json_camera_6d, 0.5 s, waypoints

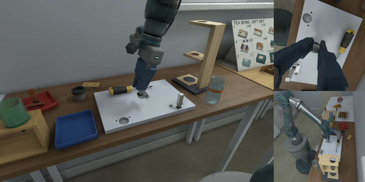R 4 -22 535, -25 85 46, -38 -52 76, 16. Base. Camera 378, 1 -85 -53
{"arm": {"position": [0.004, -0.022, 0.535], "rotation": [-0.890, -0.016, -0.455, -0.380, -0.524, 0.762], "gripper": 0.016}, "base": [0.000, 0.000, 0.000]}

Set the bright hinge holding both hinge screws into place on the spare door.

{"arm": {"position": [-0.042, -0.007, 0.509], "rotation": [-0.168, 0.292, -0.942, -0.985, -0.092, 0.147], "gripper": 0.009}, "base": [0.000, 0.000, 0.000]}
